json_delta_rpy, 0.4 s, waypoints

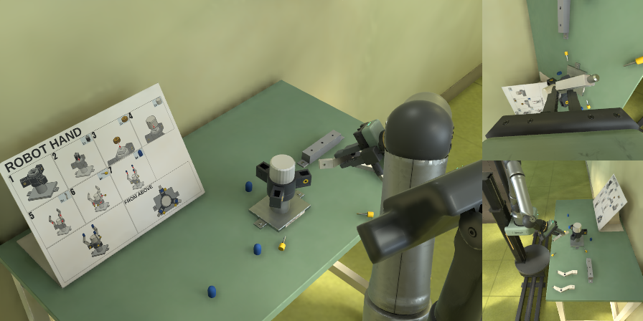R 398 -341 171, 73 19 -65, -65 -9 -75, 16. Base. Camera -166 577 1073, 53 -54 -65, -72 -70 0

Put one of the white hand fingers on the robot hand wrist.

{"arm": {"position": {"x": 0.0, "y": 47.4, "z": 30.6}, "rotation": {"roll": -30.7, "pitch": 2.3, "yaw": 23.6}, "grip": 0.00}, "base": {"forward": 0.0, "left": -0.2, "turn_left": 0.0}}
